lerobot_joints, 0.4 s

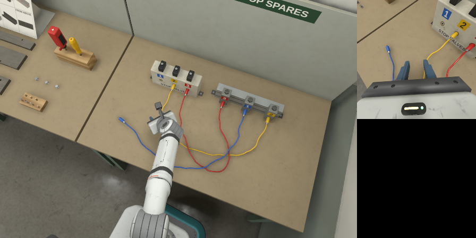R joints -19 6 115 45 35 -71, 531 254 116, 34 55 -76, 84 -54 -1, 36. Torso joints 328. Camera 185 -40 1250, 31 17 -93, 46 -89 0
{"j1.pos": -18.5, "j2.pos": 5.8, "j3.pos": 114.8, "j4.pos": 45.5, "j5.pos": 35.2, "j6.pos": -71.4, "grip.pos": 33, "t1.pos": 328.0}

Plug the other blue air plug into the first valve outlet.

{"j1.pos": -29.7, "j2.pos": 8.7, "j3.pos": 114.3, "j4.pos": 49.1, "j5.pos": 32.4, "j6.pos": -74.1, "grip.pos": 33, "t1.pos": 328.0}
